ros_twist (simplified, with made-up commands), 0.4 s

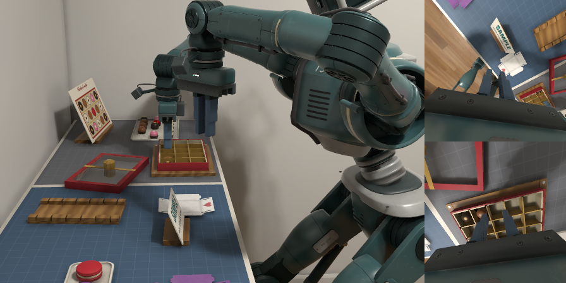R 428 -233 57, 0 -2 -100, -16 -99 1, 32. L 410 164 205, -1 1 -100, 54 -84 -1, 16. Base. Camera 612 1070 467, -22 -93 -30, -97 23 2

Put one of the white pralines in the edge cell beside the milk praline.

right_twist: {linear: {x: -0.037, y: -0.226, z: 0.006}, angular: {x: 0.02, y: 0.00, z: -0.17}}
right_gripper: {position: 0.032}
left_twist: {linear: {x: 0.000, y: 0.000, z: 0.000}, angular: {x: 0.00, y: 0.00, z: 0.00}}
left_gripper: {position: 0.016}
cmd_vel: {linear: {x: 0.000, y: 0.000}, angular: {z: 0.000}}
